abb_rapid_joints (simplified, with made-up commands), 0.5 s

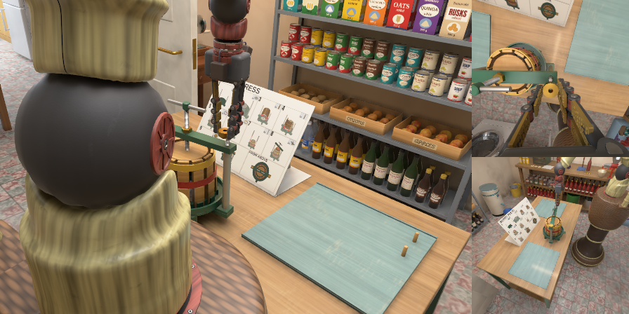R joints -25 13 35 92 0 40 -163, 531 234 296, 0 0 -100, 13 -99 0, 31. Torso joints 396. Base. Camera -144 -268 678, 72 50 -48, 59 -81 4
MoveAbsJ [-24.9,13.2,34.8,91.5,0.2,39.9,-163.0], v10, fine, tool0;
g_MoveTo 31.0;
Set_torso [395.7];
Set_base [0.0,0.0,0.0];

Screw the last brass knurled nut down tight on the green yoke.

MoveAbsJ [-24.5,14.9,34.5,89.9,0.2,40.0,-163.3], v30, fine, tool0;
g_MoveTo 22.0;
